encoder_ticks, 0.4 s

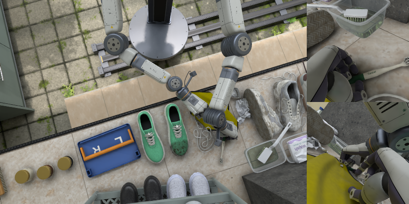R joints 63 -2 -83 60 -24 -12 88, 661 250 29, 46 54 -70, 46 54 71, 14, tips 15 27 124, 15 70 126, 6 44 75, -10 40 66, -21 39 60. L joints 71 21 -68 42 25 -81 118, 778 344 -3, 37 -2 -93, -4 -100 0, 6, tips 17 -32 106, 18 -63 108, 6 -44 74, -10 -40 66, -21 -39 60. Torso joints 515. Base. Camera 752 -11 1066, -13 0 -99, -5 100 0
2760,2021,1101,2725,1774,1906,3052,14,15,27,124,15,70,126,6,44,75,-10,40,66,-21,39,60,2857,2284,1279,2526,2334,1129,3390,6,17,-32,106,18,-63,108,6,-44,74,-10,-40,66,-21,-39,60,515,0,0,2048

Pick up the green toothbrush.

2756,2019,1104,2720,1770,1910,3052,26,16,17,125,15,70,126,6,44,75,-10,40,66,-21,39,60,2856,2282,1279,2522,2334,1134,3391,7,17,-28,106,19,-55,108,6,-44,75,-10,-40,67,-21,-39,60,515,0,0,2048
